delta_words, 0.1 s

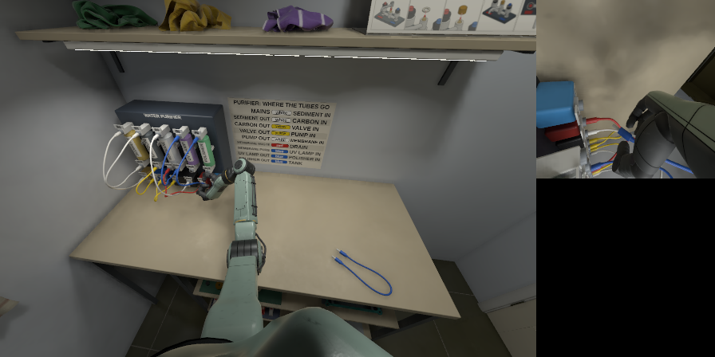R -318 615 622, -88 11 46, -22 76 -61, 16, tips 22 31 129, 23 81 130, 8 52 89, -14 48 80. Base. Head -54 43. Camera 756, 0 68 73, 100 0 0

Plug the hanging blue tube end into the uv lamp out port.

R right 0 close 6t500504500i500496501m500500500r500500499 B500500500
